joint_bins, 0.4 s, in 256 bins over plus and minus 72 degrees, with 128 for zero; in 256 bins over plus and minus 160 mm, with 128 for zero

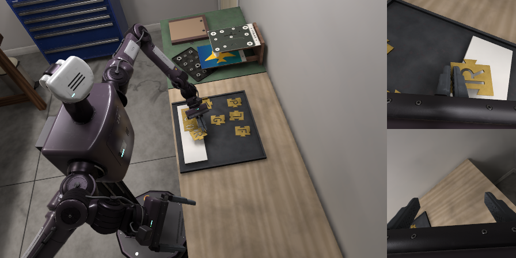R joints 73 106 -21 143 -74 14 -14, 404 -308 1432, 79 11 -60, -20 -89 -42, 110. L joints 66 88 -118 104 -6 27 -132, 382 311 980, 38 -67 -64, -85 -52 4, 3. Torso joints 918. Base. Camera 524 -518 2194, -13 56 -82, 99 8 -10

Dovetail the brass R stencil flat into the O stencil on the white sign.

128 128 128 128 128 128 128 255 128 119 128 112 108 150 99 1 128 128 128 128
